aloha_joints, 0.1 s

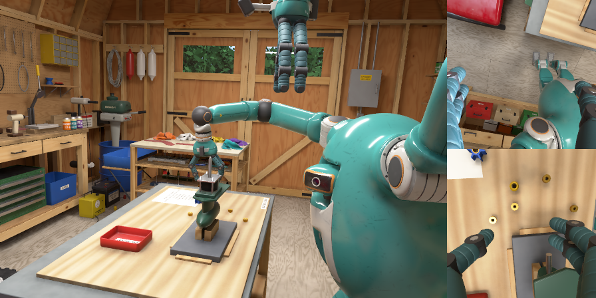R joints 94 71 -79 94 -82 95 54, 472 -315 170, -12 -14 -98, -98 20 9, 67, tips 0 -43 146, 12 41 147, -12 41 147. L joints 11 144 30 88 -34 109 -64, 305 316 505, 0 0 -100, 0 -100 0, 126, tips 0 75 145, 12 -74 147, -12 -74 147. Torso joints 475. Base. Camera 384 862 485, 3 -98 -17, -100 -4 5
[0.185, 2.505, 0.518, 1.528, -0.585, 1.904, -1.112, 1.00, 0.000, 0.075, 0.145, 0.012, -0.074, 0.147, -0.012, -0.074, 0.147, 1.645, 1.243, -1.382, 1.642, -1.423, 1.662, 0.941, 0.53, 0.000, -0.043, 0.146, 0.012, 0.041, 0.147, -0.012, 0.041, 0.147, 0.475, 0.000, 0.000, 0.000]

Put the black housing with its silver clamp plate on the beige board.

[0.185, 2.505, 0.517, 1.528, -0.586, 1.903, -1.112, 1.00, 0.000, 0.075, 0.145, 0.012, -0.074, 0.147, -0.012, -0.074, 0.147, 1.725, 1.242, -1.323, 1.666, -1.357, 1.726, 0.997, 0.54, 0.000, -0.044, 0.145, 0.012, 0.042, 0.146, -0.012, 0.042, 0.147, 0.475, 0.000, 0.000, 0.000]
